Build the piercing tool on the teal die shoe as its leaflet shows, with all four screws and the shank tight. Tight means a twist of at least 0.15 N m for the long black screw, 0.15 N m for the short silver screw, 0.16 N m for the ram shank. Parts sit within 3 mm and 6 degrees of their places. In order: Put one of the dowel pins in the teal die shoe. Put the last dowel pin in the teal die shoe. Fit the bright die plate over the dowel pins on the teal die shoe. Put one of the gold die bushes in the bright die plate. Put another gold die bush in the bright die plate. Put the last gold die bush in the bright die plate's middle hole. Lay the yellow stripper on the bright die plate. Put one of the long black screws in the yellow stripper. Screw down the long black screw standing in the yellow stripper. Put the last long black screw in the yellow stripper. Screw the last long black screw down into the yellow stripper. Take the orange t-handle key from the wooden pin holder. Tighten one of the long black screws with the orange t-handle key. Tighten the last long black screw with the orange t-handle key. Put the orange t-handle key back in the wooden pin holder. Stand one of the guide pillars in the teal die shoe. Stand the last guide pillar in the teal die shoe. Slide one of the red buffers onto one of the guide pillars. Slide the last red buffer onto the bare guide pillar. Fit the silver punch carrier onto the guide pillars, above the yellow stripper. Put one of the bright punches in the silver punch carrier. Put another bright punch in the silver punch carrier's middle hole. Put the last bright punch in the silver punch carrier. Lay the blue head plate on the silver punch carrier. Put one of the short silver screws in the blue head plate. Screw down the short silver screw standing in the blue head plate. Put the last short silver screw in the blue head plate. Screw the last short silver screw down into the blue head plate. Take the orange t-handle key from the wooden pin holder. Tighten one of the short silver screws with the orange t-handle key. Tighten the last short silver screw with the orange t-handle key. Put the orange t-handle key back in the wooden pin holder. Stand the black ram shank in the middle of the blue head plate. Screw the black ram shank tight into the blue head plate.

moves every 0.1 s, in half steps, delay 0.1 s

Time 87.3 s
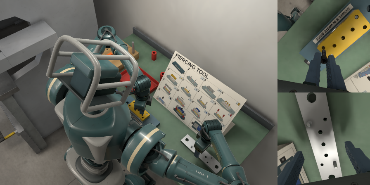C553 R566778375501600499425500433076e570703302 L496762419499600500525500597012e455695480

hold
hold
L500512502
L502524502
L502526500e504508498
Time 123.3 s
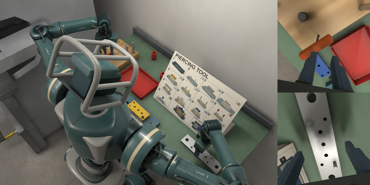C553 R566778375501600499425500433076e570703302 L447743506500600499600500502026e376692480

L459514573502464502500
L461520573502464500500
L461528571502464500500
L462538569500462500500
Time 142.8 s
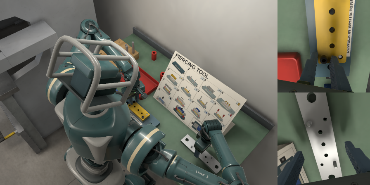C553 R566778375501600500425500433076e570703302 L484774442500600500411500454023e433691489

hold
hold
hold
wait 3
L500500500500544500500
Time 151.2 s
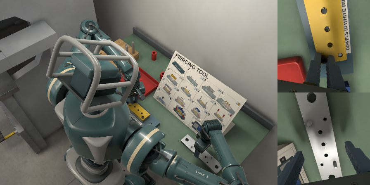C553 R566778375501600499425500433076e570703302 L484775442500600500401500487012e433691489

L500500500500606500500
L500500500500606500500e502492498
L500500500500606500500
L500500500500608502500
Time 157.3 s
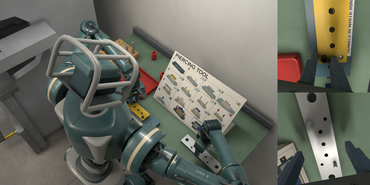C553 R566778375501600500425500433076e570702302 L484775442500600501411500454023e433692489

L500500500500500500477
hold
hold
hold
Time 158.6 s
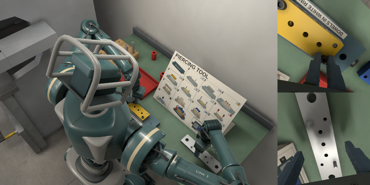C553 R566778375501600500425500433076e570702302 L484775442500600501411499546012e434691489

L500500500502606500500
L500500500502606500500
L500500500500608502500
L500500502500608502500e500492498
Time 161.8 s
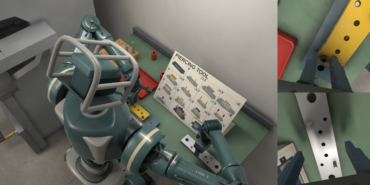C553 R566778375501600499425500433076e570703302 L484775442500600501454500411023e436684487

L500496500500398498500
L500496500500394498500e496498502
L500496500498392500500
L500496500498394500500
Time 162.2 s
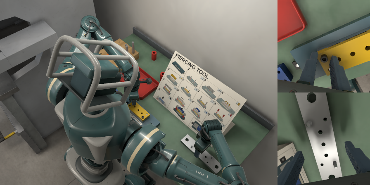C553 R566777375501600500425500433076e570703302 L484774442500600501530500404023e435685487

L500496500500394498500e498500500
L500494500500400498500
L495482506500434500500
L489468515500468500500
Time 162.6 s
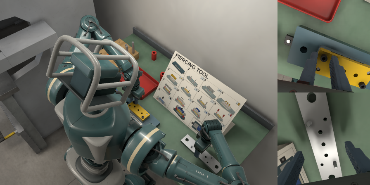C553 R566778375501600500425500433076e570703302 L484772442501600500587500451023e433684487

L479460532500476500500
L470460547500472500540e427476503
L463460557500468500540e418480500
L460462561500466500540e414490498
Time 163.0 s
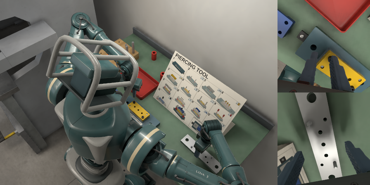C553 R566778375501600499425500433076e570703302 L479764451501600501596499471028e418680488

L460466563500464500540e416496494
L460468563500464502540
L460468563500464502540
L462470563500466500540
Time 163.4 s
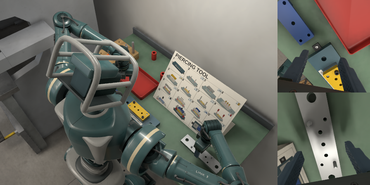C553 R566778375501600500425500433076e570703302 L470756464500600500600500498064e399680486

L460472563500466500534
L460474563500464500500
L460474563500464500500
L460476563502466502500e455508484
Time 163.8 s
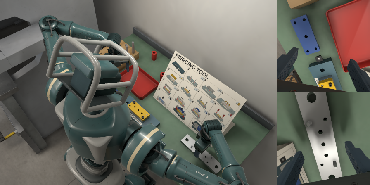C553 R566778375501600500425500433076e570703302 L461750478501600500597499525100e385684483

L460478563502464502500e463506485
L460480565500464500500
L460484565500466500500
L460490563502466500500e477528492
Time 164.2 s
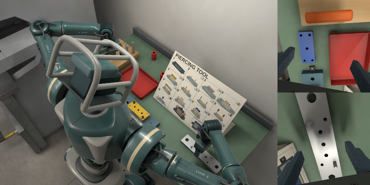C553 R566778375501600500425500433076e570702302 L452745493501600500586499551103e377687480

L467502553502470500500e484524495
L472516542500476500500
L486528525502486500500
L495536508502494502500
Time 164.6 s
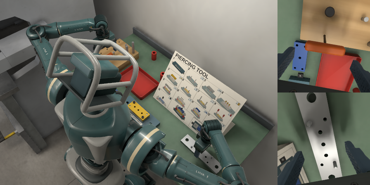C553 R566778375501600499425500433076e570703302 L445746503501600500575499567103e374691479

R500500500 L500536502
L502532500500500500500
L500520500
hold
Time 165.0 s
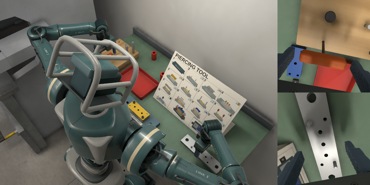C553 R566778375501600499425500433076e570703302 L445754504500600501573500569103e374692479

hold
L498498498
L498498498500500500460
L500500500500500500460
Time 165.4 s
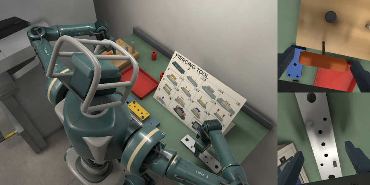C553 R566778375501600500425500433076e570703302 L445754504500600501573499569100e374693479

L500500500500500500460
L500500500500500500460
L500500500500500500460
L500500500500500500490
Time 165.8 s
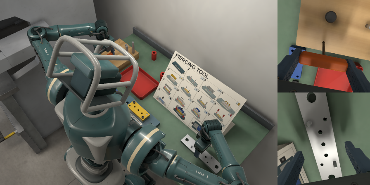C553 R566778375501600500425500433076e570703302 L445754504500600501573499569079e374693479

L500496500500500500490
L500480500500500500490
L500462500
L500448500
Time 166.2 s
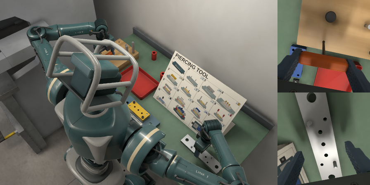C553 R566778375501600499425500433076e570703302 L445750504500600501573499569079e374692479

L502442498
L507448489
L517458473e508478501
L533472449e514472503
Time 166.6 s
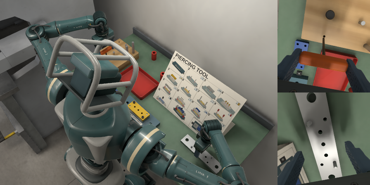C553 R566778375501600499425500433076e570703302 L446738501500600501573499569079e375688479

L545484424
L552490412
L554494411498500500500
L554494411
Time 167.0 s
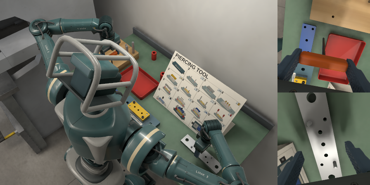C553 R566777375501600499425500433076e570703302 L457736483500600501573499569079e383682481

L554494411e559458511
L554496411e568454508
L554496411e572456507
L554496411e582458502
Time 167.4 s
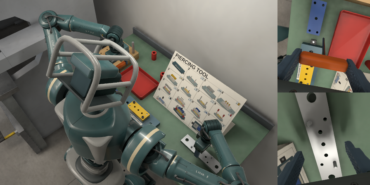C553 R566777375501600499425500433076e570703302 L469734463500600501573500569079e398672483

L554498411e589458496
L555498409498498498500e593460489
L555498409e596462481
L556498411e599466475
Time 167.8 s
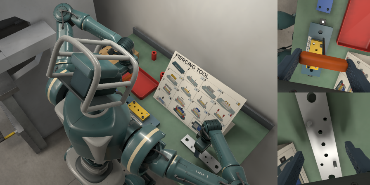C553 R566778375501600499425500433076e570703302 L481734443500600501572499569079e418663481

L556500411e599472467
L554502413e596478461
L550504420e588484460
L540504437e567490466
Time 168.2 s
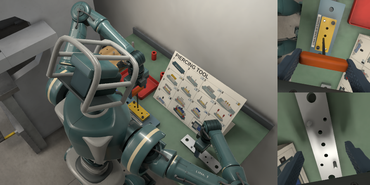C553 R566777375501600499425500433076e570703302 L492734424500600501572499569079e439657472

L526506458e544496476
L512506479e521500488
L505502494
hold
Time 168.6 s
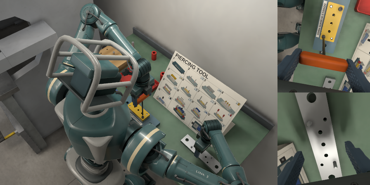C553 R566778375501600499425500433076e570703302 L496735418501600500572499569079e446657469

hold
L500512500
L500524500502500502500
L500524500
L500520500
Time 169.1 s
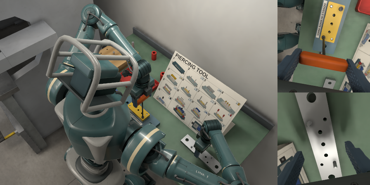C553 R566778375501600499425500433076e570703302 L496739418500600501572500569079e448658469

L498512502500506500500
L500504502500514500500
L500500502500524500500
L500500500502530500500
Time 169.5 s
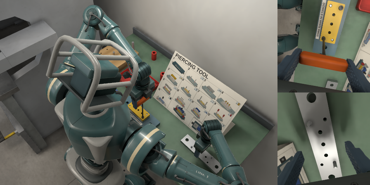C553 R566777375501600500425500433076e570703302 L496741418500600500577500564079e448660470

L500500500502534500500
L500500502502538500500
L500500502500538500500
L500500502500538500500
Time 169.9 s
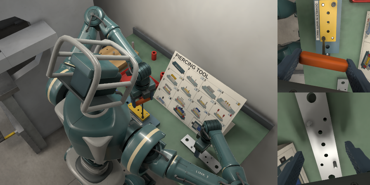C553 R566778375501600500425500433076e570703302 L496741418500600500590500543079e448663472

L500500500502538500500e502504502
L500500500502536500500
L500500502500530500500
L500500502500522500500
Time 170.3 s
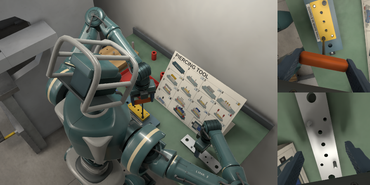C553 R566778375501600500425500433076e570703302 L496741418500600501598500520079e449664473

hold
hold
L500500500500498500500
L500500500500490500500
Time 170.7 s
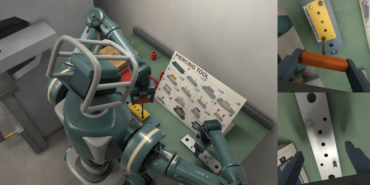C553 R566777375501600500425500433076e570703302 L496741418500600501599500515079e449665473

L500500502500484500500
L500496502500482500500
L500482500
L500470500502496500500
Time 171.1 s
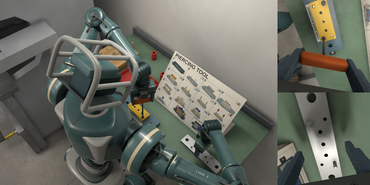C553 R566778375501600500425500433076e570703302 L496740419500600500597500525079e448663472

L497474506502490500500
L495482512500482500500
L490490517500474500500
L488496521500468500500e474486504
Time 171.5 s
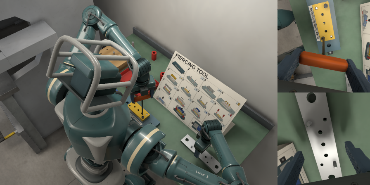C553 R566778375501600500425500433076e570703302 L495735420500600501595499532079e446661472

L488498523500466500500
L488498523500466500500
L490496525500464500500
L488496525500464500500
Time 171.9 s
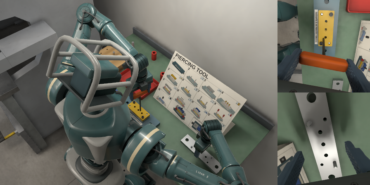C553 R566778375501600500425500433076e570703302 L492734426500600501581499558079e438659474

L488498523500466500500
L488498523500466500500
L490498525500464500500
L490498525500464500500e474490500
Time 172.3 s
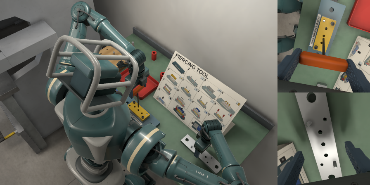C553 R566778375501600500425500433076e570703302 L490734431500600501562500578079e432658475

L488498523500466500500
L488498523502466500500
L488500523502466500500
L488502525500464500500
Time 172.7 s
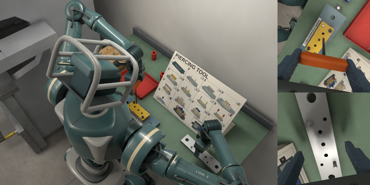C553 R566778375501600500425500433076e570703302 L487734436500600501539499592079e427657475

L488502523500466500500
L490504521500468500500
L493506515500476500500
L495508510500484500500
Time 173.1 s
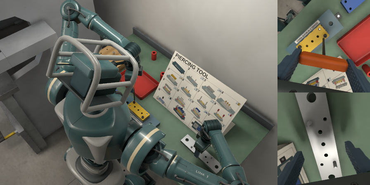C553 R566778375501600500425500433076e570703302 L485734441500600501515500599079e423657476

L498504504500492500500
hold
L500500500
hold
L500502500
L500512500
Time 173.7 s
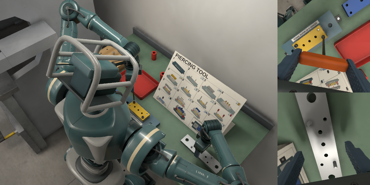C553 R566778375501600499425500433076e570703302 L484735442500600500509500600079e422657476

L500522498e510500499
L500524498
L500520500
L500512500500506500500
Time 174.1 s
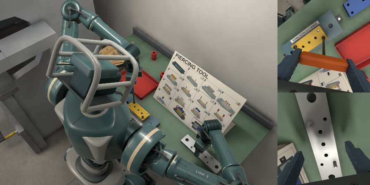C553 R566778375501600500425500433076e570703302 L484740442499600500510500600079e424658477

L500504500500514500500
L500500500500524500500
L500500502500530500500
L500500502500534500500
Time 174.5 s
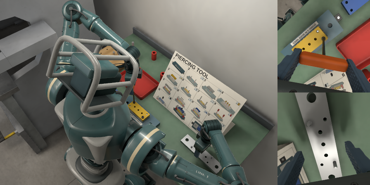C553 R566778375501600500425500433076e570703302 L484741442500600500523500597079e424660478

L500500500500536500500
L500500500500538500500
L500500500500538500500
L500500500500538500500e500504502
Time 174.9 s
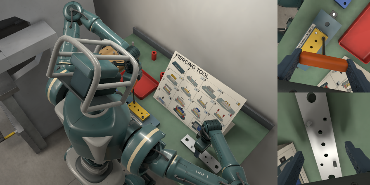C553 R566778375501600500425500433076e570703302 L484741442500600500547500588079e424662479

L500500500500536500500
L500500500500528500500
L500500500500522500500
hold
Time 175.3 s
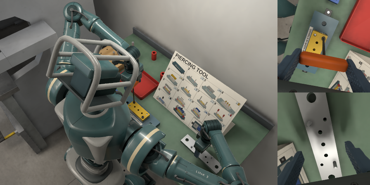C553 R566778375501600499425500433076e570703302 L484741442500600501564500577079e424663480

hold
L500500500500512500500
L500500500500520500500
L500500500500530500500
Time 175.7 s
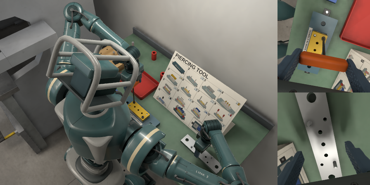C553 R566778375501600500425500433076e570703302 L484741442500600501568500573079e424663480

L500500500500536500500
L500500500500532500500
L500500500500526500500
hold
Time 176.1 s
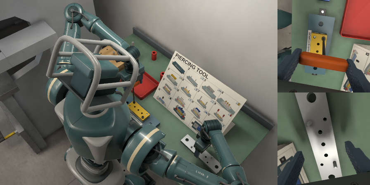C553 R566778375501600500425500433076e570703302 L484741442500600501581500559079e424665481

L500500500500510500500
hold
hold
L500500500500500500500
L500500500500492500500
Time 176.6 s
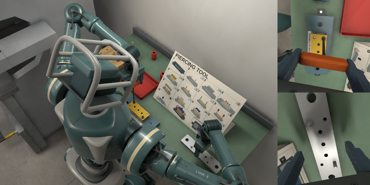C553 R566778375501600500425500433076e570703302 L484741442500600501583500556079e424665481

L500500500500484500500e499490494
L500498500500480500500
L500484500500486500500
L498470504
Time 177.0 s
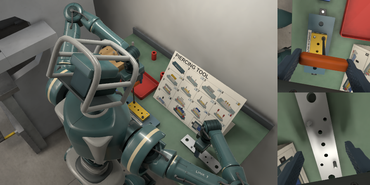C553 R566778375501600499425500433076e570703302 L484740442500600501576500565079e424663480

L488470517500498500500
L479478534
L465488557
L453496574
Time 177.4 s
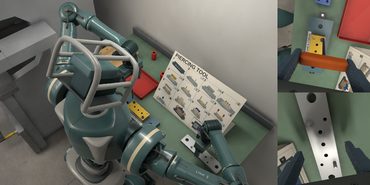C553 R566778375501600500425500433076e570703302 L482735446500600501575500566079e418663481

L446500581502498500500e413530508
L446502583502498500500e416530500
L448500582
L446502581
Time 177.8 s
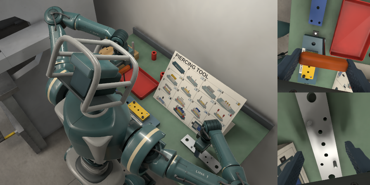C553 R566778375501600500425500433076e570703302 L469735465500600501575499567079e395673483

L446504583
L448506584
L448506584500498502500e451530487
L448506584e455524486
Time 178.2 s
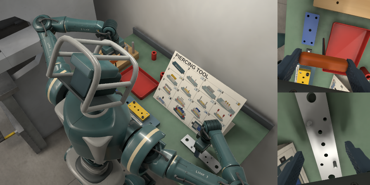C553 R566778375501600500425500433076e570703302 L457736484500600500574500567079e381682480

L450508580502498500500
L455510574
L465512557
L477512536
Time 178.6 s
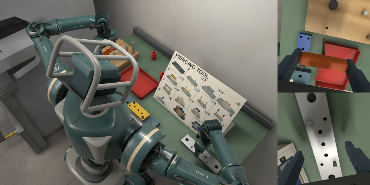C553 R566777375501600500425500433076e570703302 L447738500500600500573500568079e375687478

L490506517
hold
hold
hold
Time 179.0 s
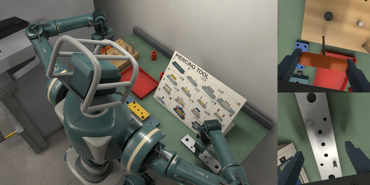C553 R566778375501600499425500433076e570703302 L445739504500600501574500568079e374688478

L500500500
L500502500500498500500
L500512500
L498522500
L498524500
L500520500
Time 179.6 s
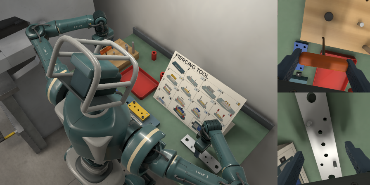C553 R566778375501600499425500433076e570703302 L445742504500600501573500568079e374689478

L500512500
hold
hold
hold
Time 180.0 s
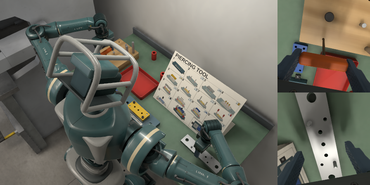C553 R566778375501600500425500433076e570703302 L444744504500600501573500568079e374690478

L500522500
L500544500
L500548500
L500536500
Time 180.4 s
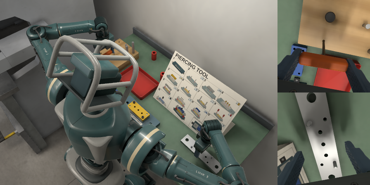C553 R566778375501600499425500433076e570703302 L444751504500600501573500568079e374691479

L500518500
L500506500
hold
hold
L500502500500500500524
